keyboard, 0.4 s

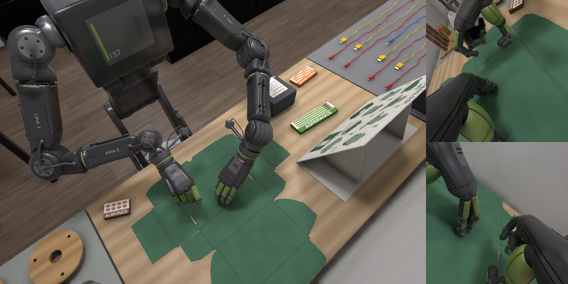R -141 760 341, 19 95 -23, 57 -30 -76, 30, tips 16 16 107, 16 78 108, 6 44 74, -10 40 66, -21 39 59. L -23 792 392, -2 100 -2, 74 3 67, 96, tips 15 10 123, 21 -104 125, 4 -105 125, -12 -105 122, -28 -103 103. Base. Camera 807, -8 81 58, 99 10 0

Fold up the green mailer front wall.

R> a39 r25 w38 i1 j1
